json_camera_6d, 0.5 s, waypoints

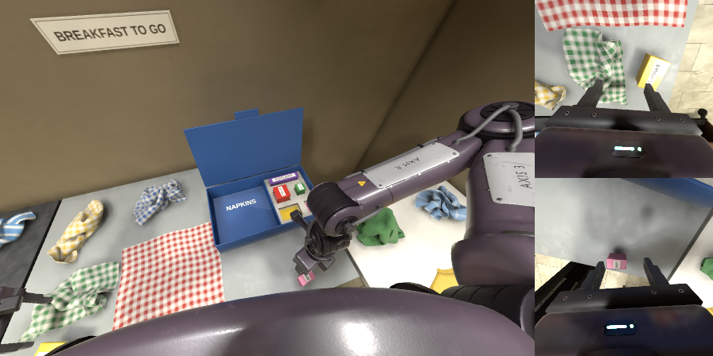R 122 242 524, 0 62 79, 78 -49 38, 70. L -553 342 426, 0 62 78, 21 77 -61, 75. Base. Head -8 52. Camera 669, 0 -62 -79
{"right": {"position": [0.122, 0.242, 0.524], "rotation": [-0.625, -0.614, 0.482, 0.781, -0.494, 0.383], "gripper": 0.070}, "left": {"position": [-0.553, 0.342, 0.426], "rotation": [0.977, -0.169, 0.132, 0.215, 0.766, -0.606], "gripper": 0.075}, "base": [0.000, 0.000, 0.000], "head": [-0.139, 0.906]}

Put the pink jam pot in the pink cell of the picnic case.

{"right": {"position": [0.121, 0.281, 0.520], "rotation": [-0.477, -0.693, 0.540, 0.879, -0.380, 0.290], "gripper": 0.070}, "left": {"position": [-0.544, 0.401, 0.397], "rotation": [1.000, 0.012, -0.012, -0.017, 0.784, -0.620], "gripper": 0.075}, "base": [0.000, 0.000, 0.000], "head": [-0.139, 0.905]}
